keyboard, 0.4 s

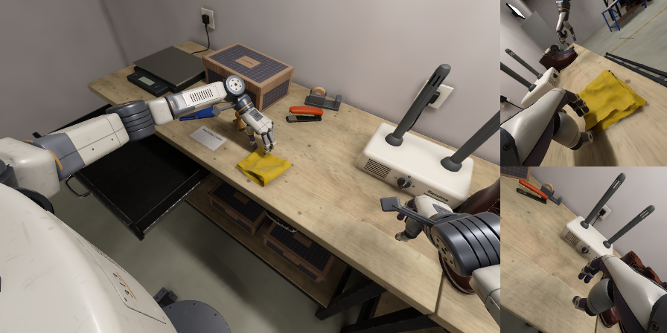R 361 478 227, 4 100 8, 55 -9 83, 34, tips 15 22 125, 24 71 125, 6 71 125, -10 40 66, -21 39 60. L 57 587 572, 18 97 -15, -75 24 62, 35, tips 14 -21 125, 24 -71 125, 6 -71 125, -10 -41 66, -21 -39 59. Base. Camera 1510, 2 77 64, 100 -3 0

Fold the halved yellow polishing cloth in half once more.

R> x1 L> a8 r30 s29 i5 j6 x1 thumb 3 -3 0
